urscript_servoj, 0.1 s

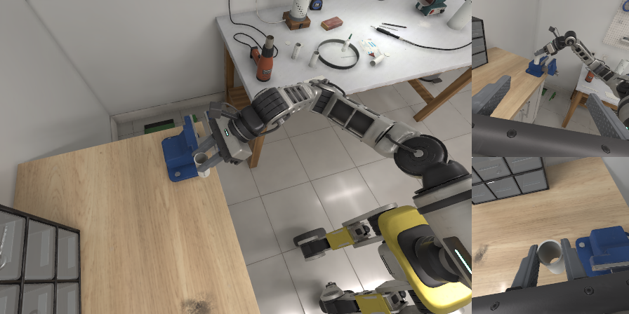R joints 45 69 -18 110 -116 75 23, 526 -381 212, 77 5 -63, 7 -100 0, 31. L joints 60 47 -6 137 -74 69 13, 304 87 372, 30 -93 -21, -95 -31 -1, 110. Torso joints 416. Camera 537 -122 715, -17 -43 -89, -95 30 3
servoj([0.7880, 1.2016, -0.3120, 1.9224, -2.0221, 1.3171, 0.3998]) # right
rq_move(183) # right
servoj([1.0500, 0.8186, -0.1045, 2.3826, -1.3001, 1.2088, 0.2298]) # left
rq_move(0) # left
set_torso([0.416])

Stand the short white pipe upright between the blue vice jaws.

servoj([0.6599, 1.3444, -0.2118, 1.8566, -1.8943, 1.2146, 0.3120]) # right
rq_move(255) # right
servoj([1.0509, 0.8190, -0.1048, 2.3831, -1.3005, 1.2090, 0.2309]) # left
